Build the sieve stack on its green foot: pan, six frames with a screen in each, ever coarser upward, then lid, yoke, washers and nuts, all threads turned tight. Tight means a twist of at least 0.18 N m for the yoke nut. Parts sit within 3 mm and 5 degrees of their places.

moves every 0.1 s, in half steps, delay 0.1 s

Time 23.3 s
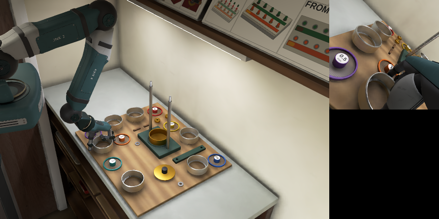C535 R442725502500600500580500560063t516493624i515600625m506544574e451592504

Rt500506500i500494500
Ri500497501
Rt500511501i500488501m500500499
Rt500519501i501480501m500500497
R500498498t500522501i501477500
R502494498i501479500m500500497
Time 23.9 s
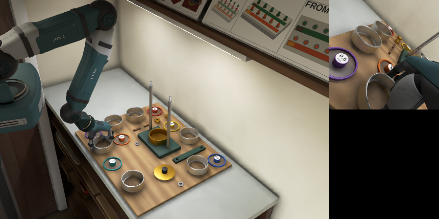C535 R442725502500600500580500560052t516501624i515592625m506544571e451592504

R506482499500502500500t501523500i501478500m500500497
R514466502t501526499i501474499m500500497
R535458506500506500500t501528499i501473499m500500497
R563456509500510500500m500500497
R586460512500512500500m500500497
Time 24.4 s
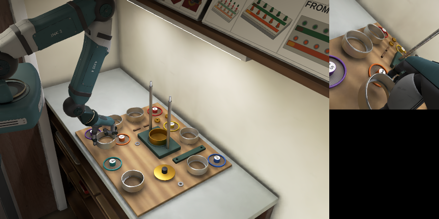C535 R450716503500600500583500556052t515501625i515592625m506544567e450579499

R598466514500514500500
R602472514500512500500m500500497
R604474514500512500500
R606476513500510500500
R606478513500508500500
